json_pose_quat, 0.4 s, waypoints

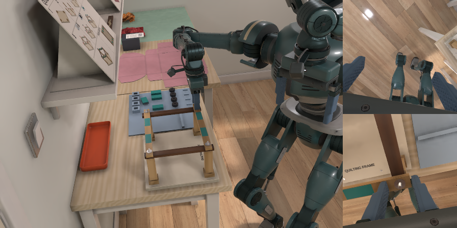R 333 -273 157, 0 0 -100, -57 -82 0, 38. L 450 214 398, 0 0 -100, 0 -100 0, 110. Base. Camera 1086 547 840, -51 -66 -55, -76 65 -8
{"right": {"position": [0.333, -0.273, 0.157], "rotation": [0.000, 0.954, -0.301, 0.000], "gripper": 0.038}, "left": {"position": [0.450, 0.214, 0.398], "rotation": [0.001, 1.000, 0.000, 0.000], "gripper": 0.110}, "base": [0.000, 0.000, 0.000]}

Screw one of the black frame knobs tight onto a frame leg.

{"right": {"position": [0.329, -0.286, 0.174], "rotation": [0.000, 0.966, -0.259, 0.000]}}
